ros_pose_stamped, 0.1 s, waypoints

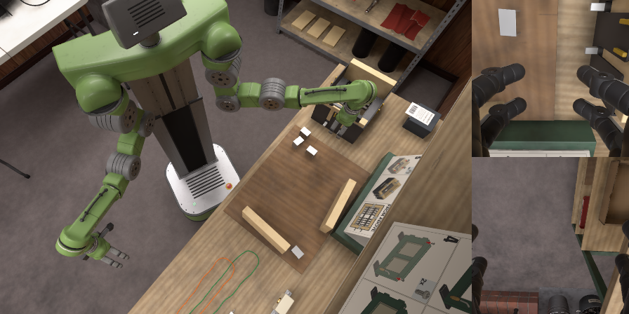R 375 -462 156, 0 0 -100, 89 46 0, 126, tips 18 -74 147, 18 74 147, -18 74 147, -18 -74 147. L 376 572 213, 0 0 -100, -39 92 1, 46, tips 18 31 146, 18 -31 147, -18 -32 146, -18 31 147. Base. Camera 720 -63 1305, -36 16 -92, 46 89 -3
right_pose: {position: {x: 0.3746, y: -0.4625, z: 0.1562}, orientation: {x: 0.517, y: 0.856, z: -0.001, w: 0.001}}
right_gripper: {position: 0.1261}
right_thumb: {thumb_x: 0.0184, thumb_y: -0.0738, thumb_z: 0.1467}
right_index: {index_x: 0.0184, index_y: 0.0737, index_z: 0.1467}
right_middle: {middle_x: -0.0184, middle_y: 0.0737, middle_z: 0.1467}
right_ring: {ring_x: -0.0184, ring_y: -0.0737, ring_z: 0.1467}
left_pose: {position: {x: 0.3759, y: 0.5720, z: 0.2134}, orientation: {x: 0.197, y: -0.980, z: -0.002, w: 0.002}}
left_gripper: {position: 0.0463}
left_thumb: {thumb_x: 0.0184, thumb_y: 0.0313, thumb_z: 0.1465}
left_index: {index_x: 0.0184, index_y: -0.0310, index_z: 0.1466}
left_middle: {middle_x: -0.0184, middle_y: -0.0315, middle_z: 0.1464}
left_ring: {ring_x: -0.0184, ring_y: 0.0313, ring_z: 0.1467}
base: {forward: 0.0000, left: 0.0000, turn_left: 0.000}

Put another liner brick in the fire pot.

right_pose: {position: {x: 0.3743, y: -0.4622, z: 0.1564}, orientation: {x: 0.512, y: 0.859, z: -0.001, w: -0.001}}
left_pose: {position: {x: 0.4194, y: 0.5042, z: 0.2034}, orientation: {x: 0.204, y: -0.979, z: -0.002, w: -0.001}}
left_gripper: {position: 0.0461}
left_index: {index_x: 0.0184, index_y: -0.0307, index_z: 0.1470}
left_middle: {middle_x: -0.0184, middle_y: -0.0314, middle_z: 0.1464}
left_ring: {ring_x: -0.0184, ring_y: 0.0312, ring_z: 0.1468}
base: {forward: -0.0002, left: 0.0003, turn_left: 0.000}
